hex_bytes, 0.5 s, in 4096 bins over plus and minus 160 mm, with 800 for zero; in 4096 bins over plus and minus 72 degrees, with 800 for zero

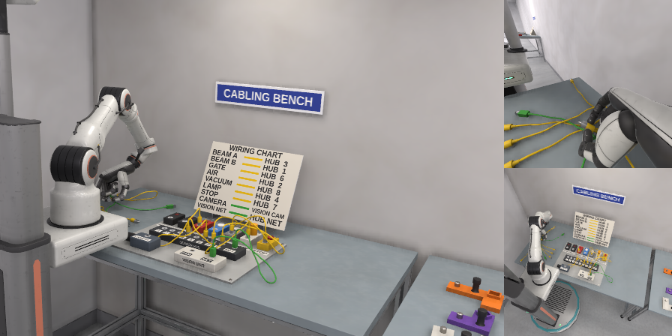R -552 633 1962, 7 86 -50, -99 0 -15, 0, tips 25 54 154, 25 87 155, 9 64 89, -14 61 79, -31 59 72. Base. Camera 671, 1 22 97, 100 -6 0

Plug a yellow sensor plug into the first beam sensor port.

8627FA762800800800FFF800800800800800800800800800800800800800800800800800800
